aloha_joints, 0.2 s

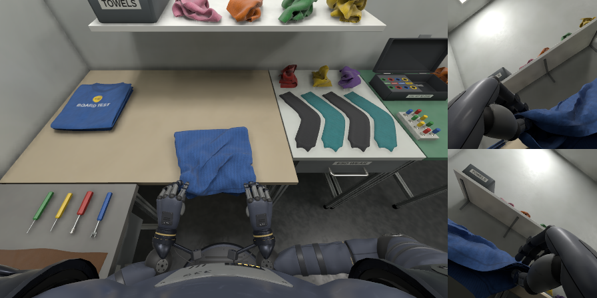R joints 18 37 -99 105 -93 -90 114, 362 -84 22, 92 14 -36, 36 5 93, 12, tips 15 32 124, 21 60 125, 4 59 125, -13 59 122, -28 61 109. L joints -22 37 -47 113 -118 -57 126, 361 133 46, 92 -14 -37, -36 6 -93, 0, tips 15 -37 125, 22 -52 126, 1 -50 126, -12 -47 122, -27 -49 109. Torso joints 696. Base. Head 0 54. Camera 123 0 597, 58 0 -81, 0 -100 0
[-0.392, 0.653, -0.816, 1.979, -2.055, -0.990, 2.191, 0.00, 0.015, -0.037, 0.125, 0.022, -0.052, 0.126, 0.001, -0.050, 0.126, -0.012, -0.047, 0.122, -0.027, -0.049, 0.109, 0.315, 0.647, -1.729, 1.841, -1.630, -1.579, 1.988, 0.13, 0.015, 0.032, 0.124, 0.021, 0.060, 0.125, 0.004, 0.059, 0.125, -0.013, 0.059, 0.122, -0.028, 0.061, 0.109, 0.696, 0.000, 0.000, 0.000, -0.001, 0.950]

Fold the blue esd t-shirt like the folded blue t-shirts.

[-0.392, 0.653, -0.816, 1.979, -2.055, -0.990, 2.191, 0.00, 0.020, -0.074, 0.105, 0.019, -0.029, 0.115, 0.005, -0.039, 0.120, -0.012, -0.047, 0.121, -0.028, -0.050, 0.109, 0.315, 0.647, -1.729, 1.841, -1.630, -1.579, 1.988, 0.06, 0.015, 0.036, 0.124, 0.021, 0.056, 0.125, 0.004, 0.054, 0.125, -0.013, 0.053, 0.122, -0.028, 0.055, 0.109, 0.696, 0.000, 0.000, 0.000, -0.001, 0.950]
